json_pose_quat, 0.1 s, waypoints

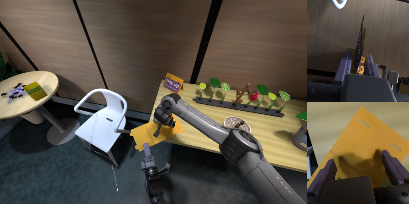R 635 -162 40, 33 -18 -93, -47 -88 1, 94. L 528 -28 -1, 100 6 0, 0 0 100, 28. Base. Camera 237 -15 720, 65 -13 -75, -19 -98 0
{"right": {"position": [0.635, -0.162, 0.040], "rotation": [0.050, 0.952, -0.238, 0.187], "gripper": 0.094}, "left": {"position": [0.528, -0.028, -0.001], "rotation": [0.485, 0.483, 0.515, 0.516], "gripper": 0.028}, "base": [0.000, 0.000, 0.000]}

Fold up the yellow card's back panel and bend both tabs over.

{"right": {"position": [0.635, -0.163, 0.040]}, "left": {"position": [0.528, -0.029, 0.000], "rotation": [0.488, 0.485, 0.513, 0.514], "gripper": 0.000}}
